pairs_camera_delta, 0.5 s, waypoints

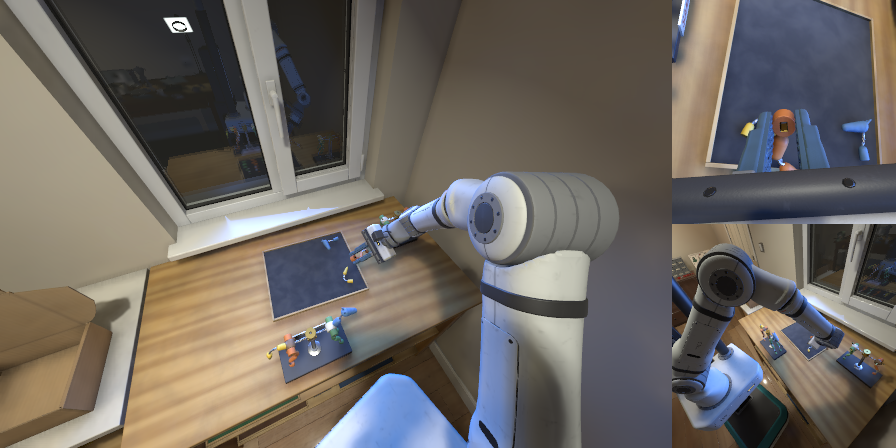R 63 108 727, -69 52 51, -44 -86 28, 18. Base. Head 52 47. Camera 1547, 0 -68 -73

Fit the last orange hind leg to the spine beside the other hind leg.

position x=+126 y=-37 z=+24 rotation rx=-4.1 ry=+3.8 rz=+49.8 grip=-18 | base forward=+0 left=+0 turn_left=+0.0 | head pan=-0.1 tilt=+0.0
